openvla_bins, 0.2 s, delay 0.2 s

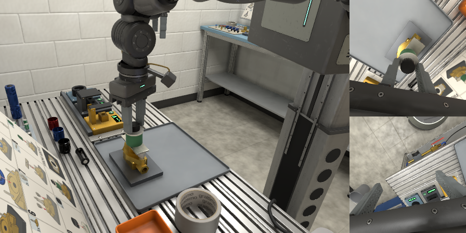R -59 -315 980, -6 88 48, 28 47 -83, 110. L -99 19 646, -7 88 47, -53 37 -76, 35. Base. Camera 1325, 6 -88 -48

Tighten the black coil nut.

128 128 128 128 128 128 255 128 128 127 130 99 112 0 128 128 128
